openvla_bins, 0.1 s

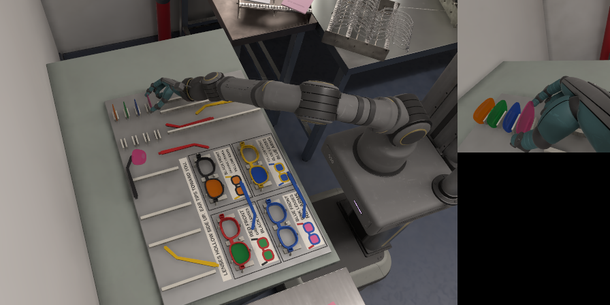R -224 -149 1279, -77 58 27, -36 -75 56, 33, tips 12 7 105, 13 68 105, 5 37 61. Base. Camera 1088, 9 -52 -85

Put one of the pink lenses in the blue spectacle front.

141 137 118 132 135 125 99 128 128 128 128 127 128 128 128 128 128 128 128
